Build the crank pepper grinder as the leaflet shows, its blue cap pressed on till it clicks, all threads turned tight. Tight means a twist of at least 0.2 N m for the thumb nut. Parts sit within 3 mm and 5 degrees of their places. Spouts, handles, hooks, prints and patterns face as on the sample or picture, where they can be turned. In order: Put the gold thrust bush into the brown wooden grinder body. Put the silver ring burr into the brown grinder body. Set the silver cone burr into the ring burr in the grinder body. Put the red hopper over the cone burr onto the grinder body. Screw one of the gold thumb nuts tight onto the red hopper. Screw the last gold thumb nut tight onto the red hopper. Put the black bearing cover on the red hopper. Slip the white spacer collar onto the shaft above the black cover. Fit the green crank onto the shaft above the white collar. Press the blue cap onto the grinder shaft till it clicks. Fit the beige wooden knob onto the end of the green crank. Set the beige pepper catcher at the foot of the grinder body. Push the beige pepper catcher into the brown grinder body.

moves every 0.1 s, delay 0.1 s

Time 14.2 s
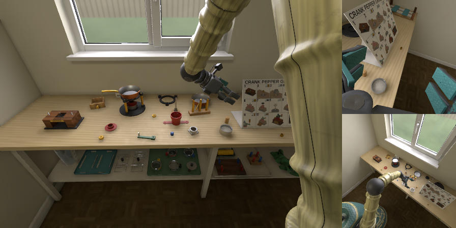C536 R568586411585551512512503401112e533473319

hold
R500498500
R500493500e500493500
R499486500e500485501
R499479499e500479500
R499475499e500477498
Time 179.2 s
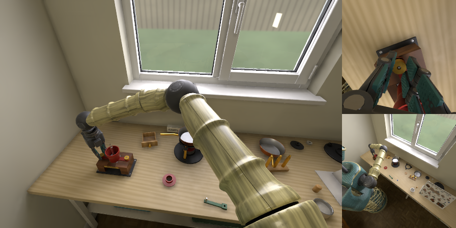C536 R402669392503600499573498569022e508565366

hold
hold
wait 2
R500500500500500500500
R500500500500504500500
R500500500500508500500
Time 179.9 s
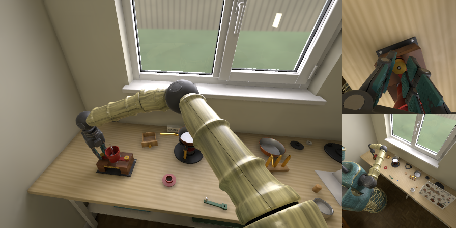C536 R402669392503600499571498571022e508565366

R500500500500507500500
hold
hold
R500500500500501500510
R500500500500501500509
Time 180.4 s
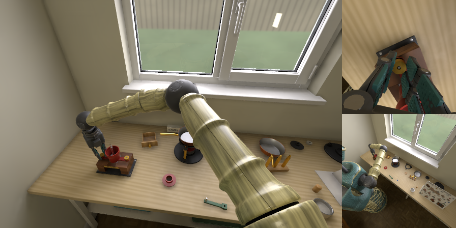C536 R402669392503600499575498566022e508565366

hold
hold
R501498500
R499490500
R498479500
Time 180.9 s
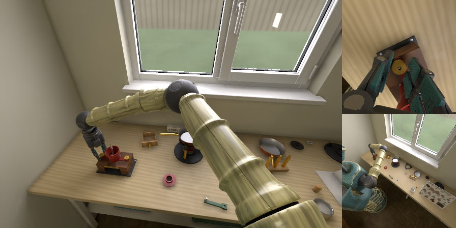C536 R402669392503600499576498565031e507565366

R496467500
R496460501
R499453505502501501500
R505449509503503503500
R518451513504504504500
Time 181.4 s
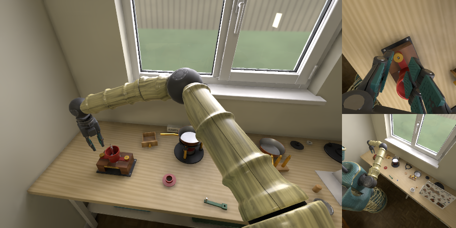C536 R401648393502600501577498564031e510554365

R531458517505505504540
R542467517505505505540
R549475514505506505540
R553481511506507505540
R555485509507507505527
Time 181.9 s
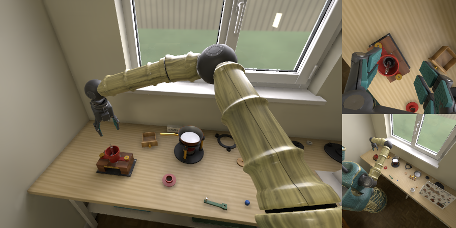C536 R421629401493599511583499556077e532538366

R556490507508506505500
R556492505508507504500
R557494504507507504500
R557494503508507504500
R557495502508507504500
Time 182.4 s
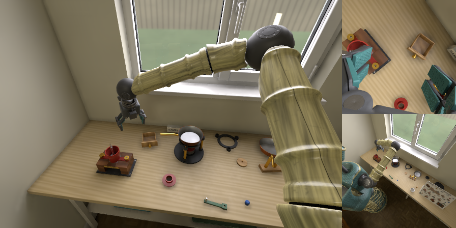C536 R452625404487595527589500545100e564525362

R557496501508507504500
R557497501507508503500
R557498501507508502500
R557498501507507502500
R555499500506506502500
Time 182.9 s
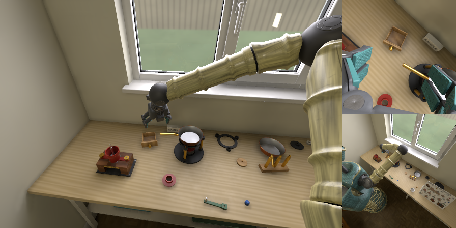C536 R483623405485589543595500532100e593520352

R550499500505506501500
R542499500504505500500e537507483
R531499500503504500500
R522500500501503500500
R511500500
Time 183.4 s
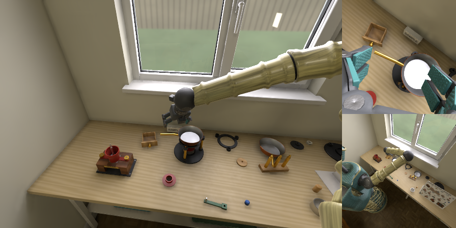C536 R505622405487585551597501524100e615522342

R503500500
hold
hold
hold
hold
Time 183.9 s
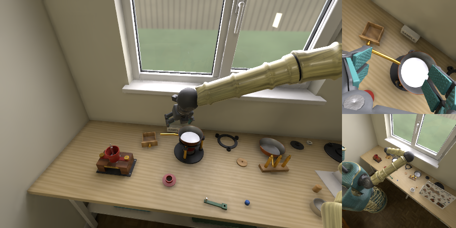C536 R508622405488585551597501523100e618523341

B502500496
B507500484
B514500467
R502500501 B521499451
R503501501 B526499440
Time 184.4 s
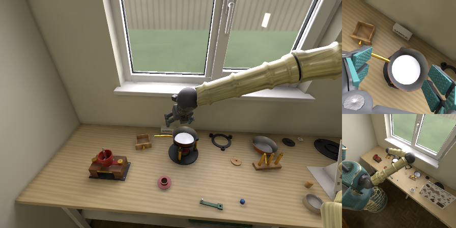C536 R508622405488585551597500523100e616522342

B528498435
B528498434
R500499499 B526498440
B522499451
R499499499 B516499464
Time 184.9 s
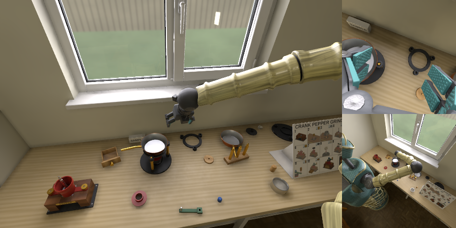C536 R508622405487585551597501523100e616523341

R497499499 B509500480
hold
R496499498
hold
hold
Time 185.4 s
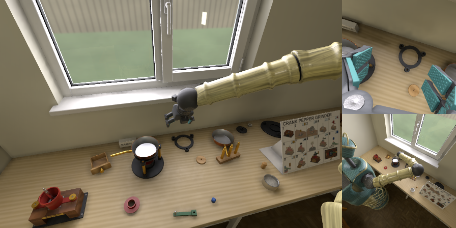C536 R507622405488585551597501523100e618523341

R501500501
hold
hold
hold
hold
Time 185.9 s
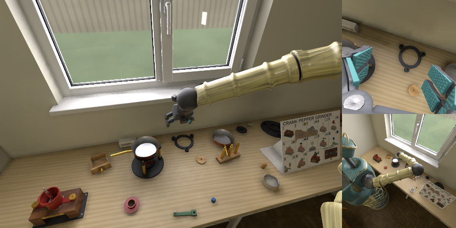C536 R507622405488585551597501523100e618522341

R501500501
R508503504500501500500
R517507508500502500500
R528511513500504500500
R536513517500505500500
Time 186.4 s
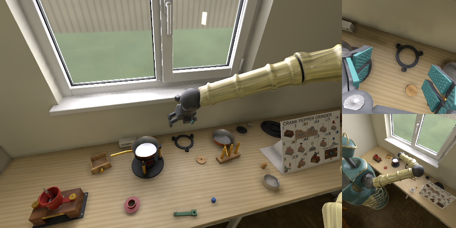C536 R513624407489585551598501521100e620524340

R543516521501506500500
R547518523501507500500
R550519524500508500500
R551519524501508500500
R550519524501508499500
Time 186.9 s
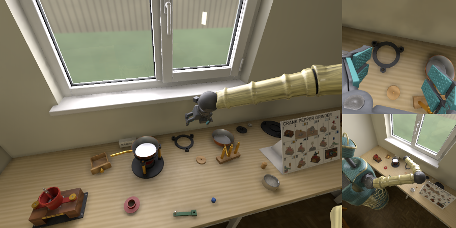C536 R537634419495585553600501508100e632532335

R550519524501508499500
R550518525501508500500e518519491
R550519524501508500500
R550519524501507499500
R550518524501507499500
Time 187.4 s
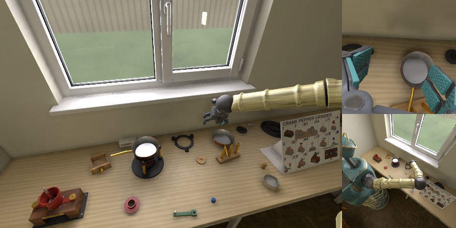C536 R565645432503584554600501494100e642542330

R550518524501508500500
R550519524501508500500
R550519524501507499500
R549519524501507499500
R549518524501507499500
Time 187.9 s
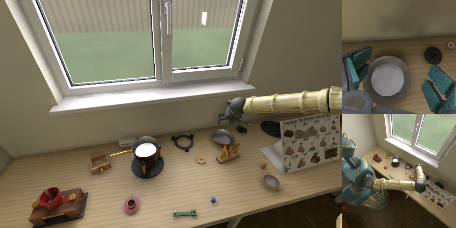C536 R592655446510584553598500480100e646548328

R549517525501506499500
R549517525501506500500
R547517524501506500500
R543515522501505499500
R536513519501503499500
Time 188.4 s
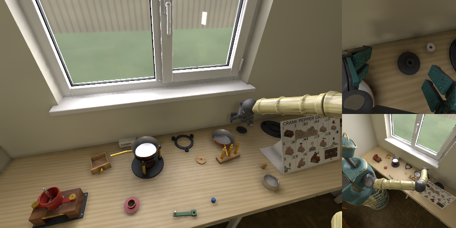C536 R619665459517583552595500469100e645555331

R527509514501502500500
R518505510501502500500
R508502505
hold
hold
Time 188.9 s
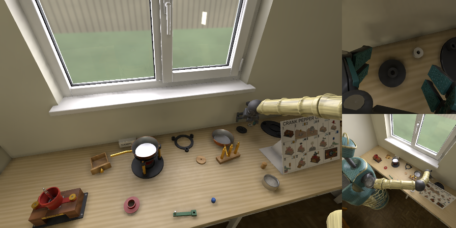C536 R631670464519583553594500466100e643559334

hold
hold
hold
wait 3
R499505502500500500460
R499512504500500500460
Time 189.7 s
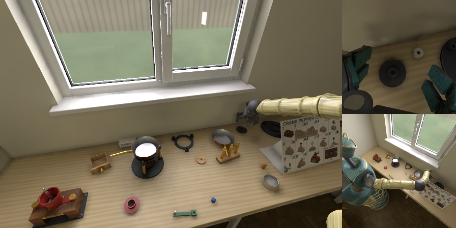C536 R631670465519583553594500466100e643559334

R499519505500500499460
R499522505500500499461
R499522503
R499518501
R500514499
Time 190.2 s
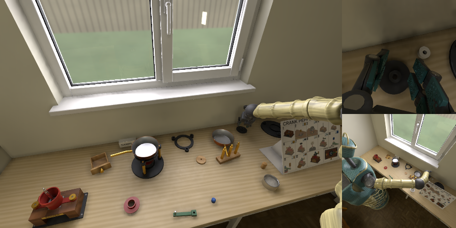C536 R630680467519583552594500466049e638564339

R499509499
R499505499
R499500500500500500500
hold
R499498500500500500469
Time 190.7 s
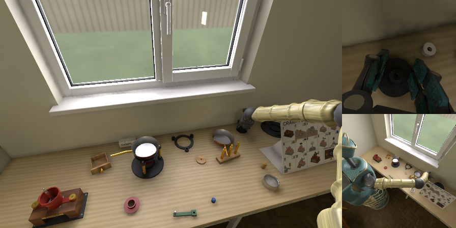C536 R630684467519583553594500466049e637567341

hold
hold
hold
hold
hold
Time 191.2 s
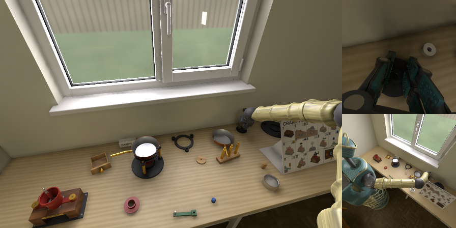C536 R630684467519583552594500466025e637566341

hold
R500500499500500500490
hold
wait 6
R498489499
R496478498
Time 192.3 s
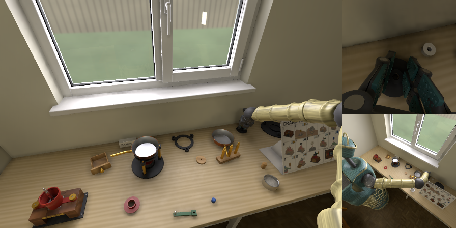C536 R631684467519583552594499466025e637566341

R487467493500498500500e512486487
R476464485500497500500e515482482
R464463478500496500500
R456465474500495500500
R452470472500495500500
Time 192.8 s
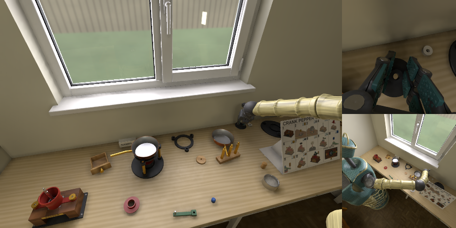C536 R621669461517583553595500470025e643558333

R451473471499494500500
R450475471499493500500
R448477471500493500500
R447479470500493501500
R446480470499492501500
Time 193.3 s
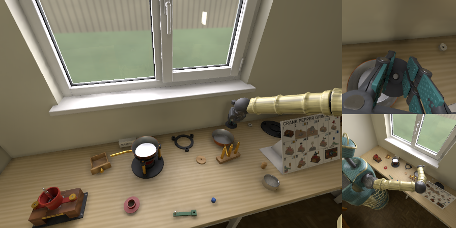C536 R595655446512583555598499481025e647549327

R446482470499492500500
R446483470500492500500
R446485469500491500500
R445485469499491500500e492492506
R445486470499491500500e488490509
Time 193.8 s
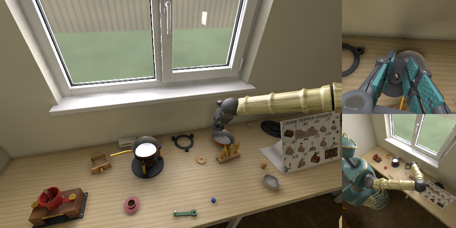C536 R567645430503583556600499496025e645543327

R445489470499490501500
R444490470500490501500
R444490470500490500500
R444491470500489500500
R444492470499489500500
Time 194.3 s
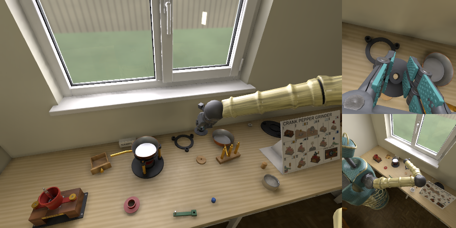C536 R538639414493583556599499513025e636537333

R445493470499489500500
R444494470500489501500
R444495470500489501500
R444495471500489500500
R444496471499489500500e464493520
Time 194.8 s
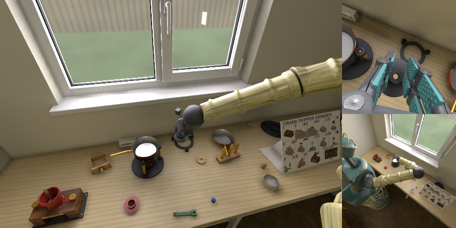C536 R508636398482583553595499533025e620530343

R444496471499489501500
R445497470500488501500
R445497470500488501500
R444498470500489500500
R444498471500489500500
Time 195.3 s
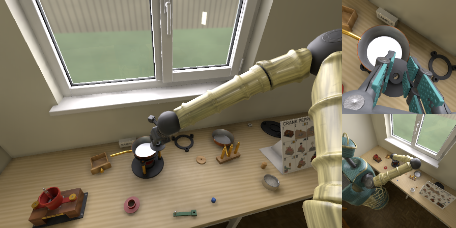C536 R478634383471583548586500552025e598526353

R445499471500489500500
R446499470500489501500
R445499470500489501500
R445500470500489501500
R445500469500490500500
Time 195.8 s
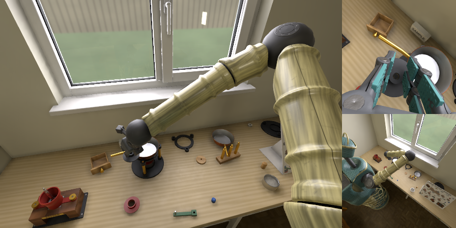C536 R448634367463583541574499568025e571524360

R446499468500490500500
R447498468500490500500
R448498467499491501500
R448499467499491501500
R447500467500491501500
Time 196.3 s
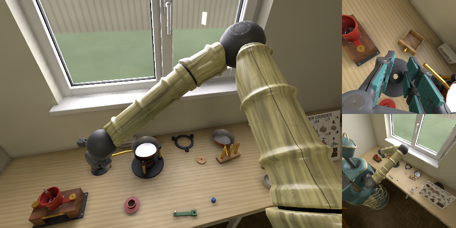C536 R419634350456583534560500580025e542523362

R447499467500492500500
R448499468500493500500
R453499472500493501500
R460499476500494501500
R470499482500496501500
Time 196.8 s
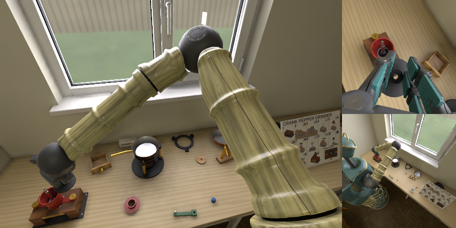C536 R391634333452583527548500588025e515526357

R478499487500497501500
R489500493
R497499499
hold
hold
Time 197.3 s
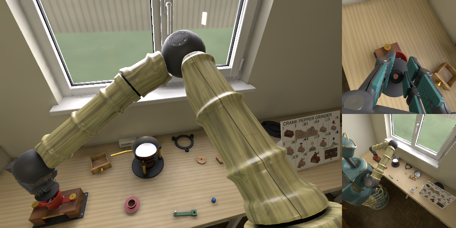C536 R381634327450583524544500590025e506527355

hold
hold
hold
R501500500
hold
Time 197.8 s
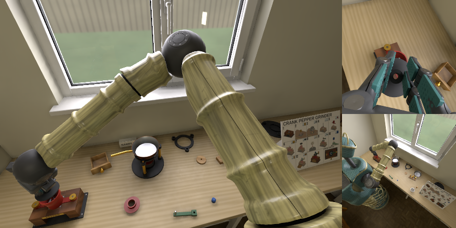C536 R381634327450583524544500590025e506527355

hold
hold
R499500500
R497500501
R495500502
R495500502
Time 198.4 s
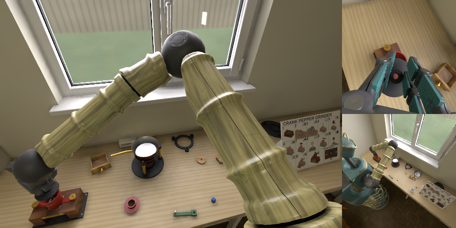C536 R380634328450583524544500590025e506528355

R495500502
R495499503
R495499503
R496499502
R496500502
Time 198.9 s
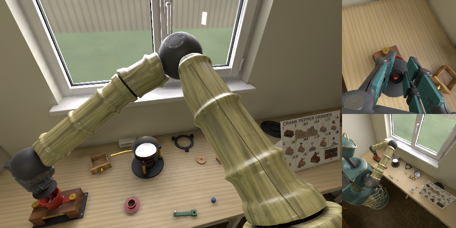C536 R377634329450583524544500590025e504528354

R495500502
R495500503
R495499503
R495499502
R495500501
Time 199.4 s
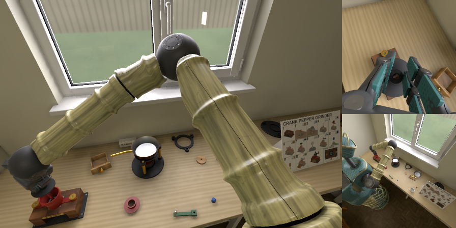C536 R375634330450583524544500590025e503529354

R495500502
R495500502
R495500502
R496501502
R496502502
